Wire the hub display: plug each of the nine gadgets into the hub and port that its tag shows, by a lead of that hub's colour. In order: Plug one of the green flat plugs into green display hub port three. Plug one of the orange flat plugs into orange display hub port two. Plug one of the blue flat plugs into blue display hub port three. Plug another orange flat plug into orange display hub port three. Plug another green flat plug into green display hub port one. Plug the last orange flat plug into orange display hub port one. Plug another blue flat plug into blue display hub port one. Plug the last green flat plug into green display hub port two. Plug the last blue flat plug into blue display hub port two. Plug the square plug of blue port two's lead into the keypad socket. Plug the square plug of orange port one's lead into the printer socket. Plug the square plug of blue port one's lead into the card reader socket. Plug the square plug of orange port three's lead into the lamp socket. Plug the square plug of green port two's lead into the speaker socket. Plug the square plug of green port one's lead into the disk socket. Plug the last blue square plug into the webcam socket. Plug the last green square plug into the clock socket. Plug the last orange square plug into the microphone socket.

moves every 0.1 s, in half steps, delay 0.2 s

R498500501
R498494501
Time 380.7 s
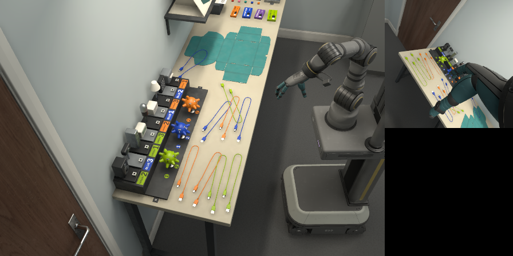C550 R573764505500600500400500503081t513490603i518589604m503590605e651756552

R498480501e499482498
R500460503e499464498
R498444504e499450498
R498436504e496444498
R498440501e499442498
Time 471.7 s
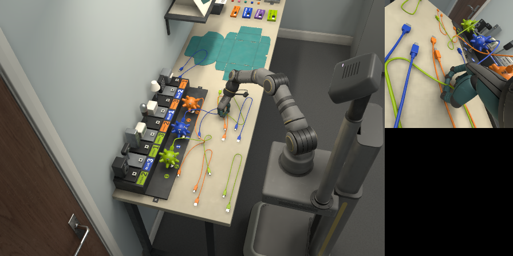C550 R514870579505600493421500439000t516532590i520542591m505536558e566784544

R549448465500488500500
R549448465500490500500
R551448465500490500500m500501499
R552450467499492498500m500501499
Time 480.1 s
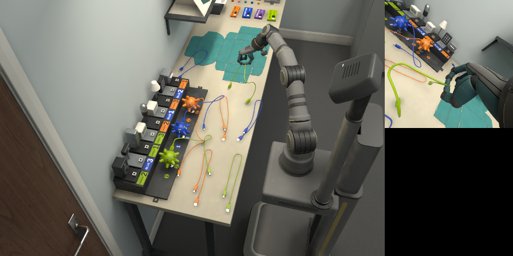C550 R541817615497600491404500530000t516532590i519542591m505537553e580768537

hold
hold
hold
hold
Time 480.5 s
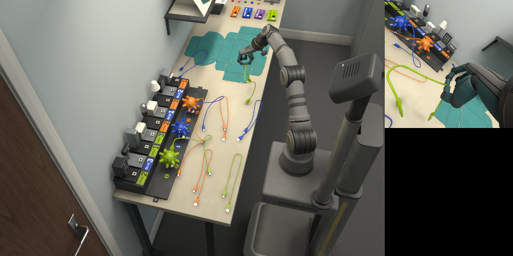C550 R541817615497600491404500530000t516532590i519542591m505537553e580768537

hold
hold
hold
hold
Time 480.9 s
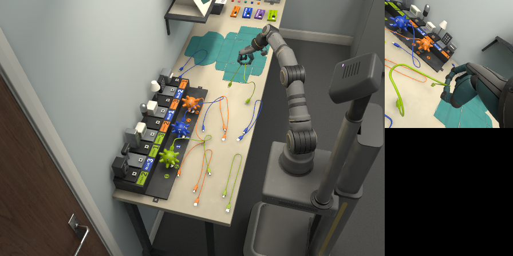C550 R541817615497600491404500530000t516532590i519542591m505537553e580768537

hold
hold
hold
hold
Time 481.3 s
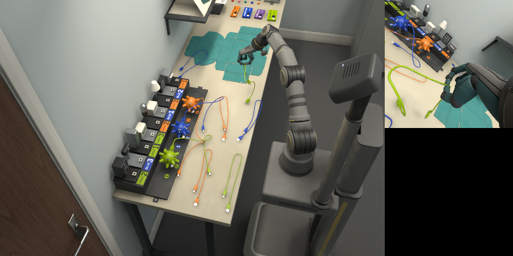C550 R541817615497600491404500530000t516532590i519542591m505537553e580768537

hold
hold
hold
hold
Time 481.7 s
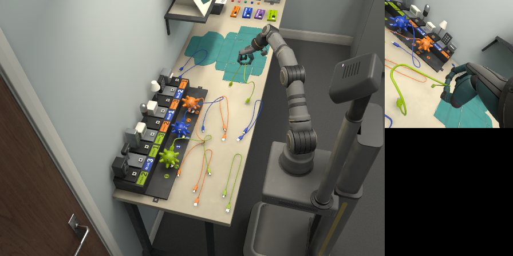C550 R541817615497600491404500530000t516532590i519542591m505537553e580768537

hold
hold
hold
hold
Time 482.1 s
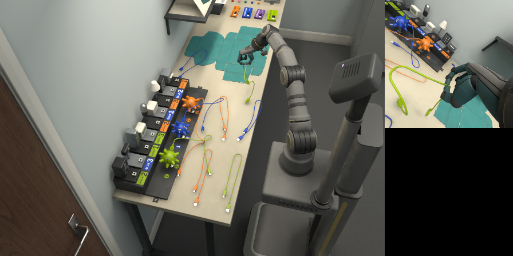C550 R541817615497600491404500530000t516532590i519542591m505537553e580768537

hold
hold
hold
hold
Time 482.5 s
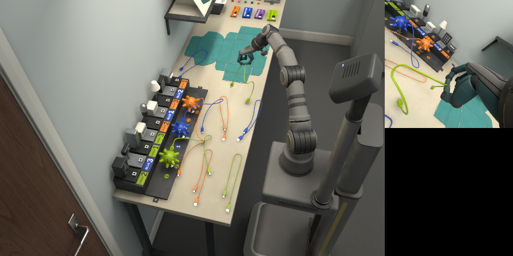C550 R541817615497600491404500530000t516532590i519542591m505537553e580768537

hold
hold
hold
hold
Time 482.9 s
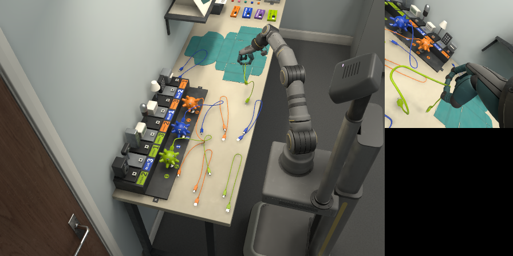C550 R541817615497600491404500530000t516532590i519542591m505537553e580768537

hold
hold
hold
hold
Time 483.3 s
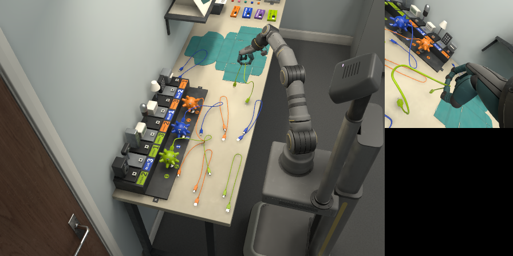C550 R541817615497600491404500530000t516532590i519542591m505537553e580768537

hold
hold
hold
hold
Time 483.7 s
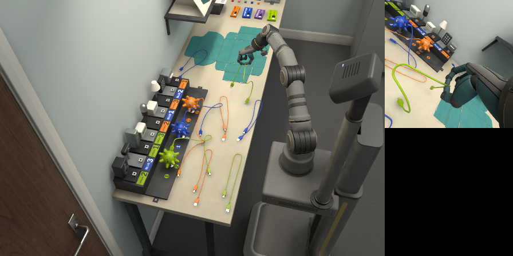C550 R541817615497600491404500530000t516532590i519542591m505537553e580768537

hold
hold
hold
hold
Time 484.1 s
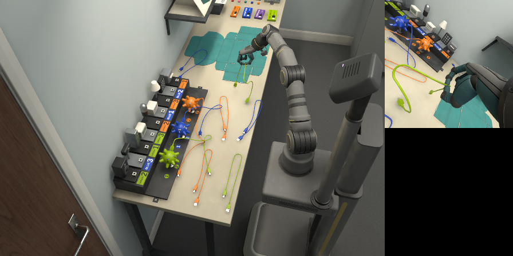C550 R541817615497600491404500530000t516532590i519542591m505537553e580768537

hold
hold
hold
hold
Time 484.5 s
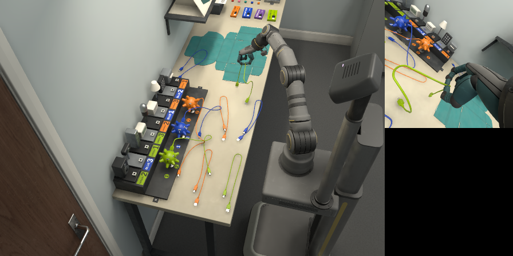C550 R541817615497600491404500530000t516532590i519542591m505537553e580768537

hold
hold
hold
hold
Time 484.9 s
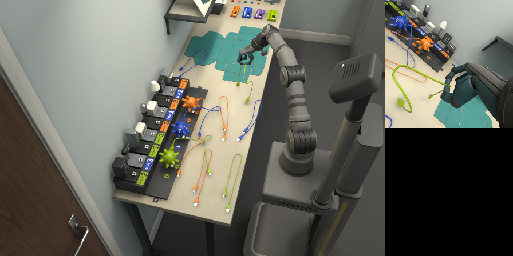C550 R541817615497600491404500530000t516532590i519542591m505537553e580768537

hold
hold
hold
hold
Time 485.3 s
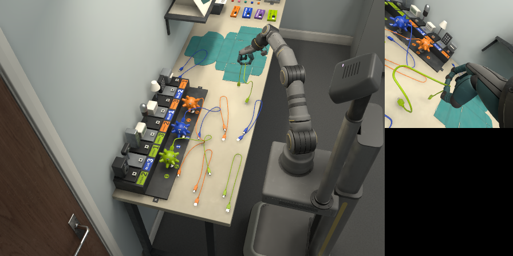C550 R541817615497600491404500530000t516532590i519542591m505537553e580768537

hold
R496510498
R495524496
R490544490501498502500
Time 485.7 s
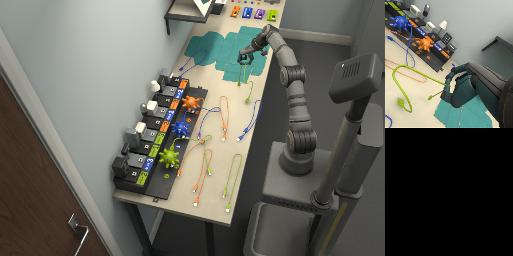C550 R541817615497600491404500530000t516532590i519542591m505537553e580768537

R486558481
R481562467
R477560455502500499500
R476554446
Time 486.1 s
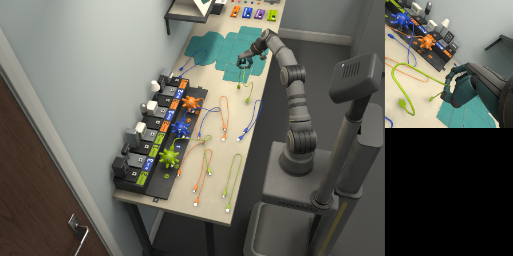C550 R540824613497600491404499529000t516532590i519542591m505537553e580767537

R476552440
R477550438
R477550438
R476550440
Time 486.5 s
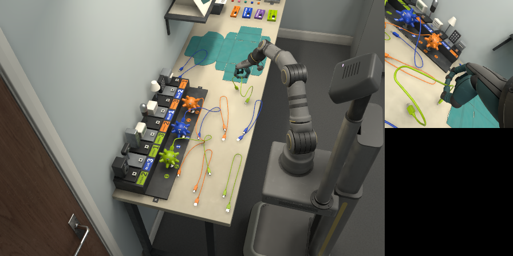C550 R536833605497600492404500529000t516532590i519542591m505537553e580763532

R476552440
R478554442
R479556444
R480558445
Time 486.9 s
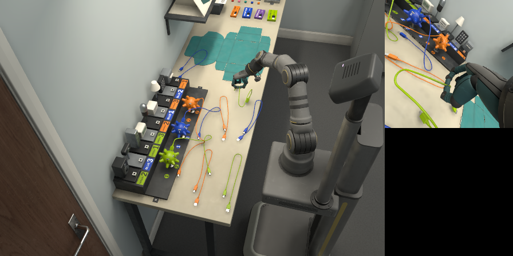C550 R533841596497600492404500529000t516532590i519542591m505537553e580759529

R480560448
R478560449
R479562451
R479562451
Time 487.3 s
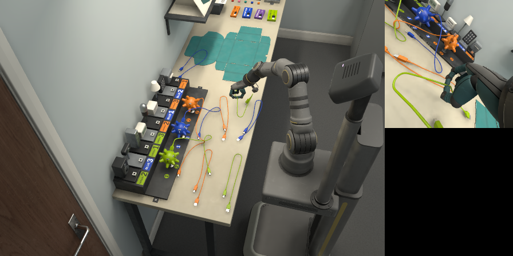C550 R530850588497600492404500529000t516532590i519542591m505537553e580758527

R479564451
R479562451
R479560451
R482550459
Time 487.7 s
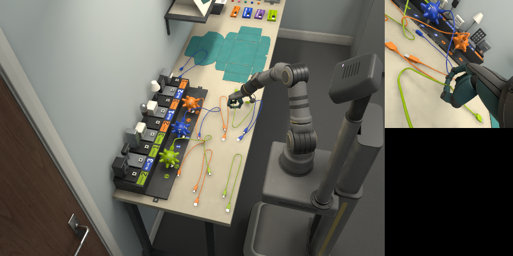C550 R526860580497600492404500529000t516532590i519542591m505537553e580759529

R486536468i498494496
R491522481t499502499i497499498m500500502
R496510491t498492501i496510500m500500505
Rt498484501i496519501m500501506
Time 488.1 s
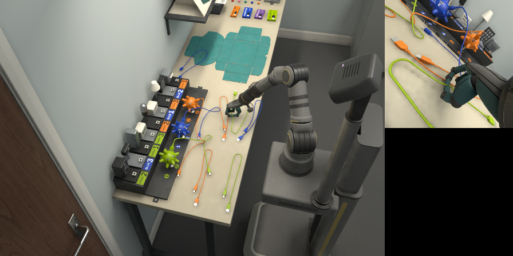C550 R524867574497600492404500529000t516532590i519542591m505537553e581761531

Rt499484501i496520500m500500505
Ri498513500m500500504
Ri499505500m500499503
Ri500501500
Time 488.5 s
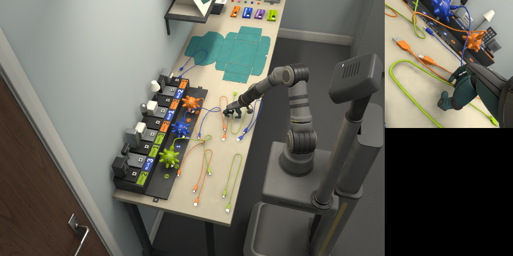C550 R523868573497600492404500529020t514518591i514561592m505537560e581762532

hold
R500494500
R500488500
R500474500
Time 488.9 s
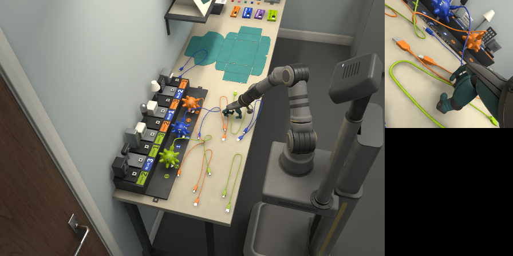C550 R523868573497600492404500529023t513515591i514564591m505537562e581762532

R498460501
R497446500
R499440498
R499448498
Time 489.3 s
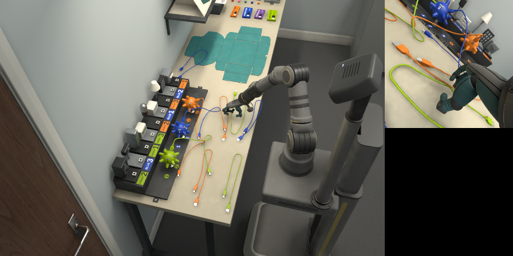C550 R523864573497600492404500529023t513515591i514564591m505537562e581760530

R500464500
R500480500
hold
hold
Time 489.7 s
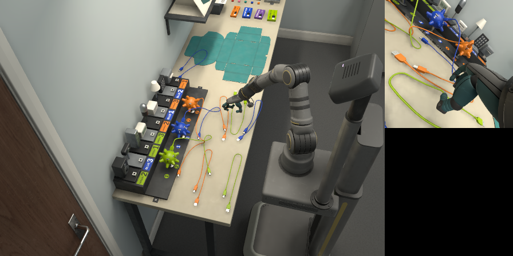C550 R523857573497600492404500529023t513515591i514564591m505537562e580756525

hold
hold
hold
hold
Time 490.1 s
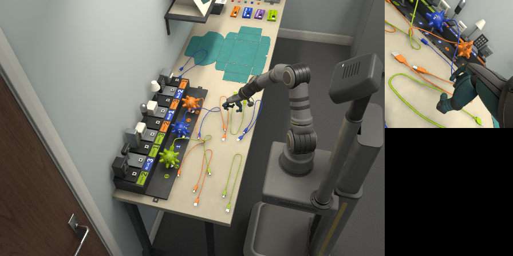C550 R523856573497600492404500529023t513515591i514564591m505537562e580755524

hold
hold
hold
hold
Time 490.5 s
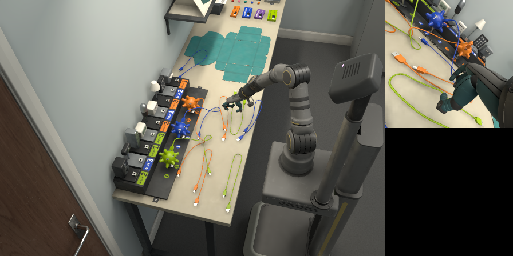C550 R523856573497600492404500529023t513515591i514564591m505537562e580755524

hold
hold
R491482484498500501500t500503500i500497500
R482466461497500502500t500502500i500499500
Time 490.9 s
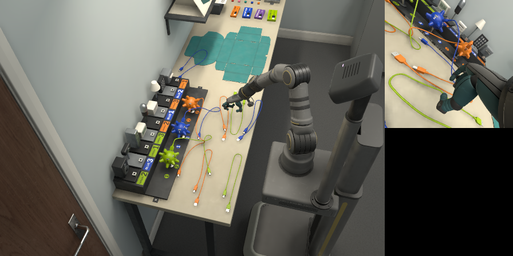C550 R523856573497600492404500529023t513515591i514564591m505537562e580755524

R466464419492500503500t500505499i500496499m500500499
R452476386488502504500t500502500i500499500m500500501
R447498373487502502500t500502499i500497499m499500500
R452518379487502502500t500499500i500499501m500500501
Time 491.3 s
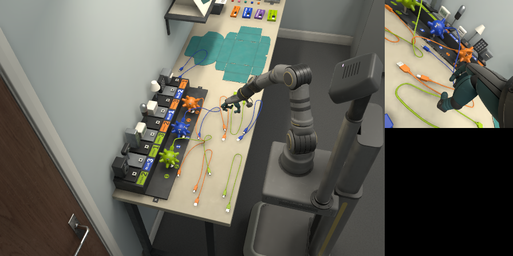C550 R520852566496599490404499529018t513518591i514561591m505537562e580752520

R465532411t500500499i500498500
R480538445t501503499i501496499m500500498
R491532474t501500500i500499500m500499500
R496522488i500501501m500500501
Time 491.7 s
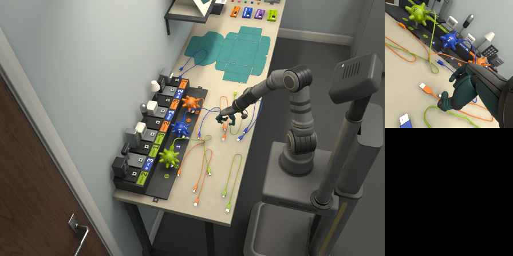C550 R513854548495599484405500530016t513519590i514559591m505537562e578749514

R498512497t500499501m500500501
Ri500501500
hold
hold
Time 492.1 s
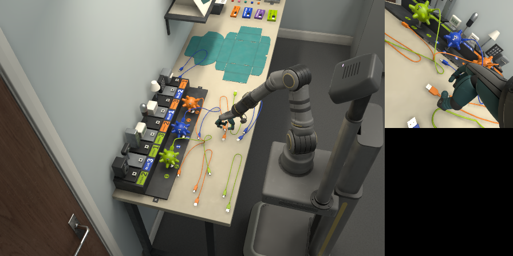C550 R512858546495598483405500530016t514519590i514559592m505536562e578751517

hold
R499518498500502500500
R499534496502502499500
R500548493
R499550491
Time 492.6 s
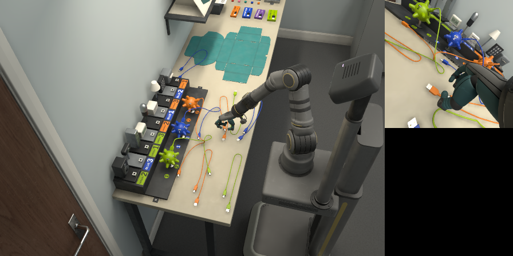C550 R512859546494598484405500531016t514519591i514559591m505536562e578751518

R499550491
R499546491
R497536492
R498526494
